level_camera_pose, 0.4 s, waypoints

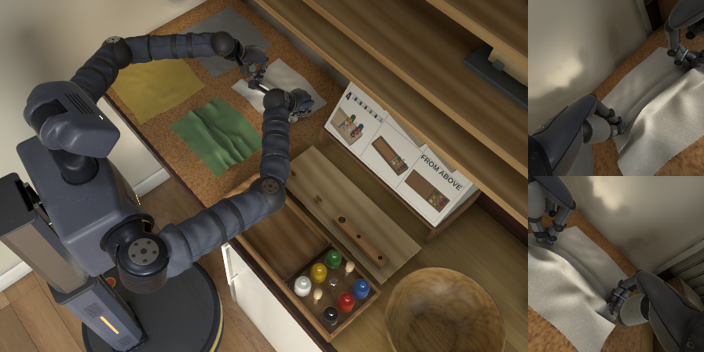R 98 1317 995, 5 100 7, 64 -8 76, 0, tips 16 42 122, 23 56 125, 6 54 124, -10 43 56, -22 42 51. L -21 1316 1144, 2 100 1, -86 3 -50, 0, tips 16 -44 125, 24 -51 126, 7 -49 126, -10 -40 65, -21 -39 59. Base. Camera 1332, 0 87 50, 100 0 0
R525829499505600507564492576000t500500500i500500500m500500500r500500500l500500500 L495829536502600501414503450000t500500500i500500500m500500500r500500500l500500500 B500500500

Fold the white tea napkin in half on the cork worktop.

R525830499505600506564492576000t500510496i499495498m500495498l501499501 L495827537502600501414502450035t500522500i500476500m499473499r500500501l500500501
